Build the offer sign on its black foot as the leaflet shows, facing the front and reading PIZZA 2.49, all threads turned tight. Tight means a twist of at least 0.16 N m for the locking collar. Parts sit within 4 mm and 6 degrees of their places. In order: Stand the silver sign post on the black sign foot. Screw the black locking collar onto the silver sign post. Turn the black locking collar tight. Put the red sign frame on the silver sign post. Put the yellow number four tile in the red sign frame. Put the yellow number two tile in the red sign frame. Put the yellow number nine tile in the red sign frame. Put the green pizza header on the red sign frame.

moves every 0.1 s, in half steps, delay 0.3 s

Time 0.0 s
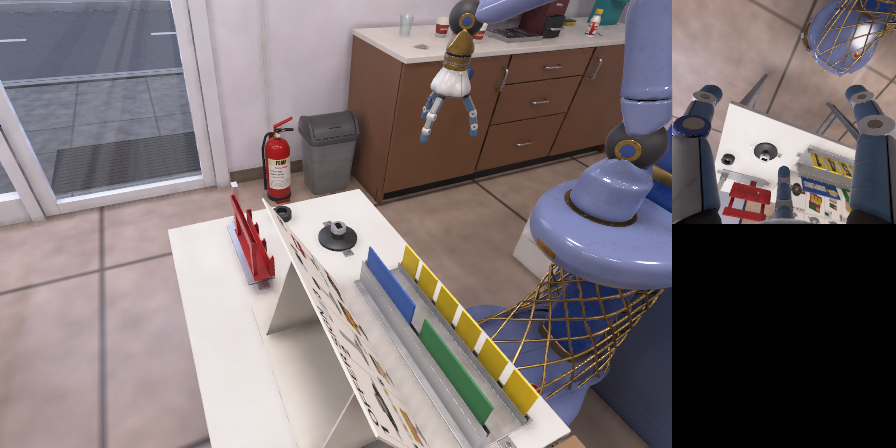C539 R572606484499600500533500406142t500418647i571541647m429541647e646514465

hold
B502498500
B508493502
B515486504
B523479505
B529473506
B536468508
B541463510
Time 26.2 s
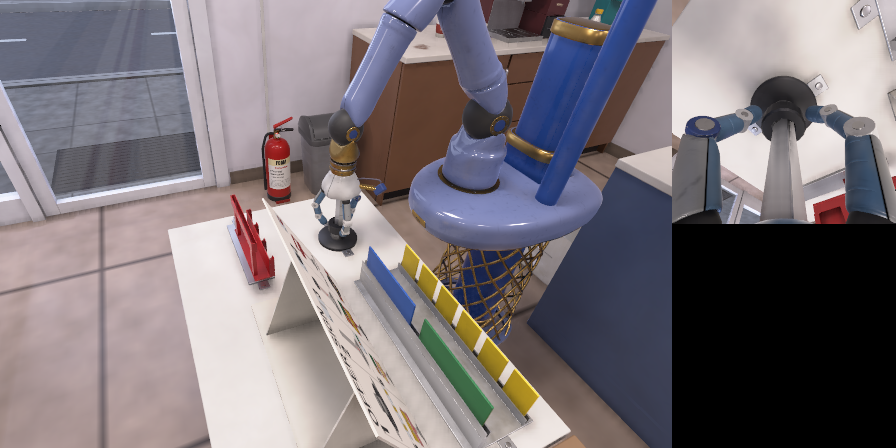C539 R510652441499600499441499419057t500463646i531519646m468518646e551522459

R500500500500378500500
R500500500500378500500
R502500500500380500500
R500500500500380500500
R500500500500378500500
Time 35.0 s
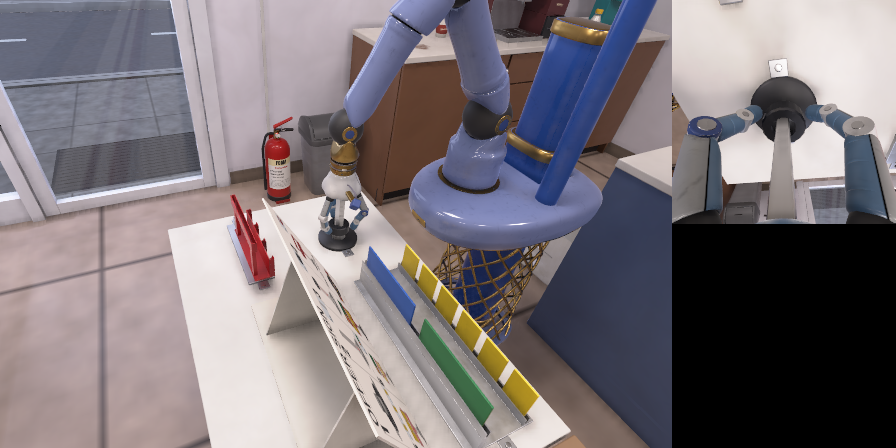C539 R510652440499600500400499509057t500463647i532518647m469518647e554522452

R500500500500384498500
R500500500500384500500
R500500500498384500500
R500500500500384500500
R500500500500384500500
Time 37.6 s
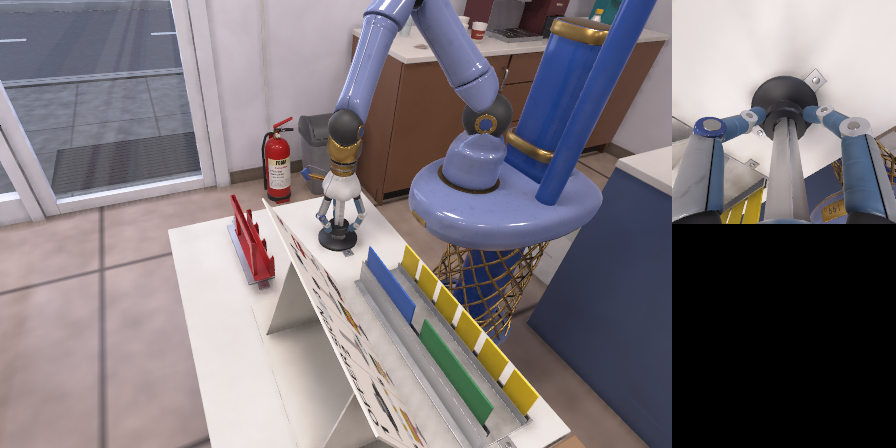C539 R510652440500600500578500562047t500469647i528516647m473516647e541528485

R500500500500588500500t500513495i482490493m515491494
R500500502500610500500t500514494i480490492m517490492
R500498502500620500500
R500498500500620500500i482491493
R502498500500620500500
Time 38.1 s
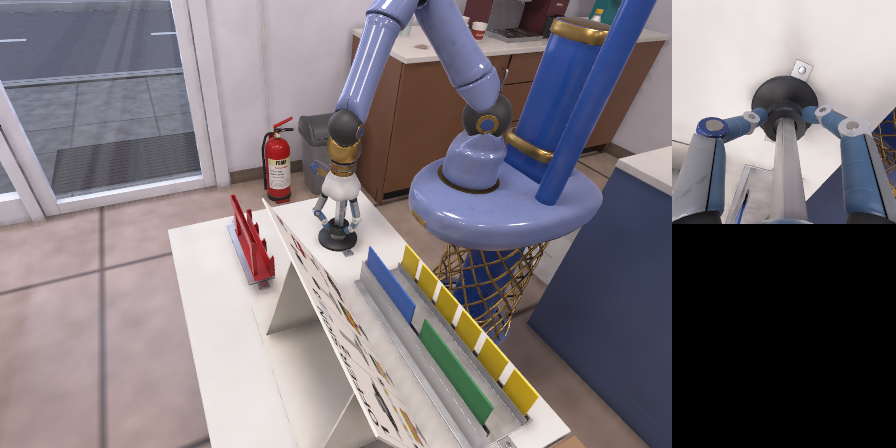C539 R510652440500600500598500518044t500471647i527515647m474515647e543527481

R502498500500620500500m516492493
R502498500500622500500
R500498500500622500500
R500498500500622500500
R500498498500620500500
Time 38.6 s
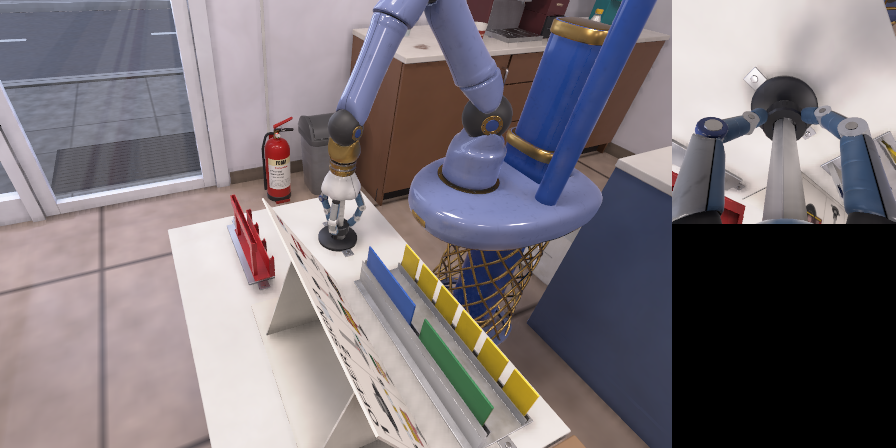C539 R510653441500600499561500421043t500470646i527515647m474514646e546523471

R502498498500620500500
R500496498500620500500
R500496498500620500500
R500496498500622500500
R500496498500622500500
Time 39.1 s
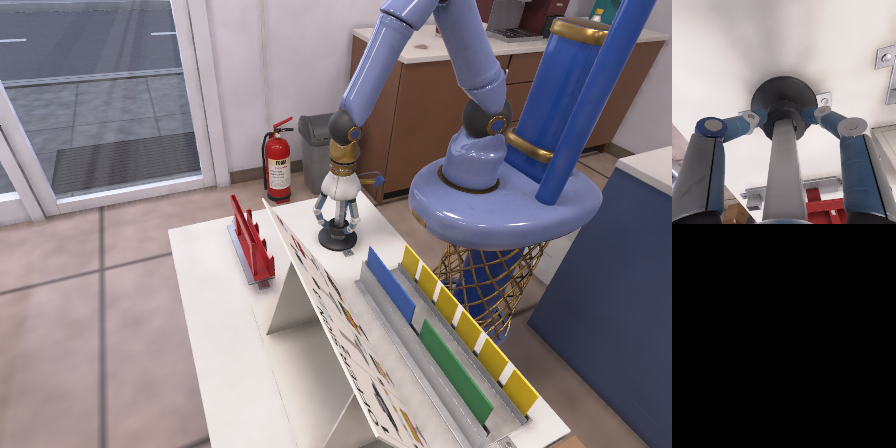C539 R510653441499600499458499409043t500470646i526515647m474514646e550522463

R500496498500620500500i483490493m517493493
R498496498500620500500
R498496498500620500500
R498496498500620500500
R498496498500620500500
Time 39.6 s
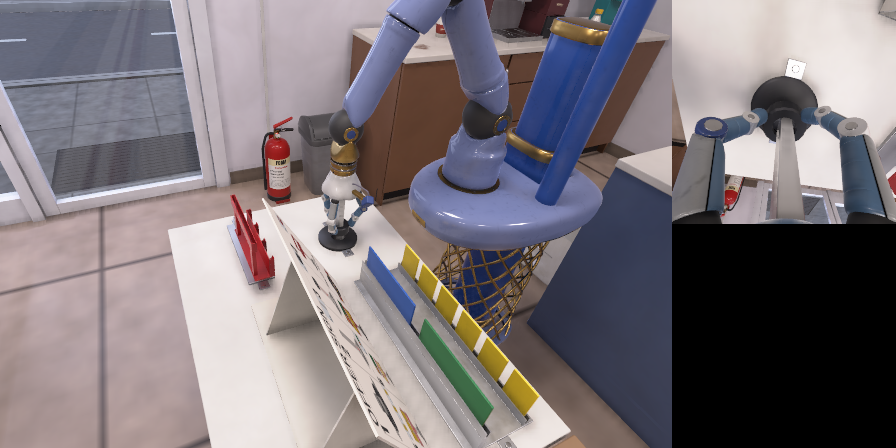C539 R510653441500600499400499496043t500470646i526515647m474514646e553522455

R498496500500622500500
R498496500500618500500
R498496500500600500500
R498496500500580500500
R498496500500560500500
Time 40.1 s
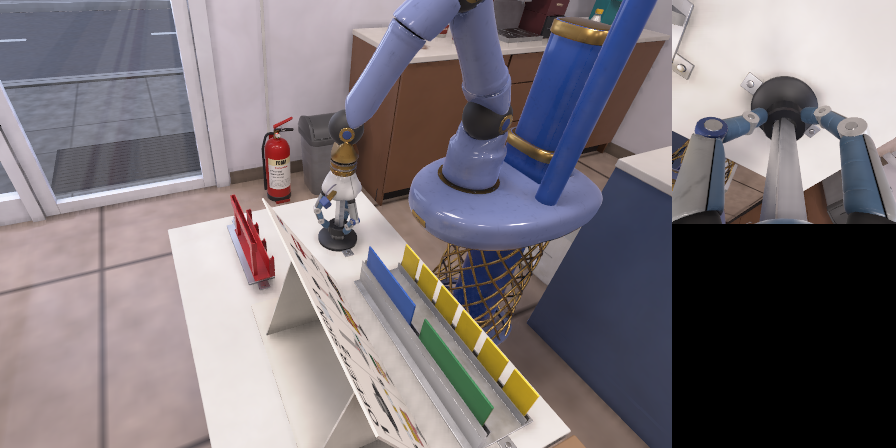C539 R510653441500600499450501587043t500470646i526515647m474514646e556523446

R498496500502546500500
R498496502502538500500
R498494502500538500500
R498494502500538500500
R498496502500538500500
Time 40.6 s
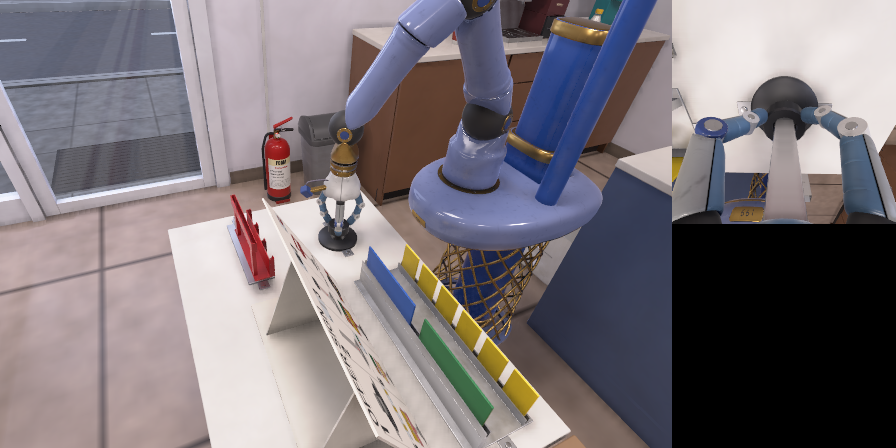C539 R510653440500600500509500600043t500471646i527514647m474515646e558524440

R498496502500538500500
R498496502500536500500
R497496504500528500500
R497496504500520500500i480493492m515489493
R497496504500516500500
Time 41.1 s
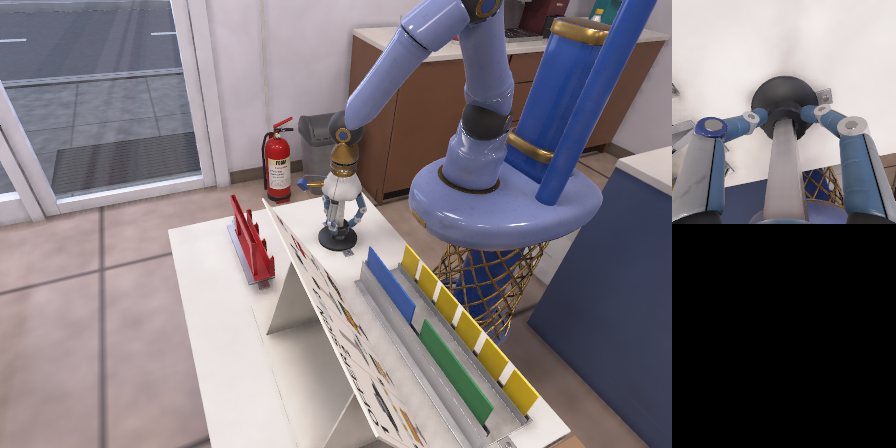C539 R510653440500600500542500591044t500471646i528513647m476516646e559525437

R497494504500514500500
R497494504500512500500
R500500500500500500500i480494492m514488493
hold
R500498502
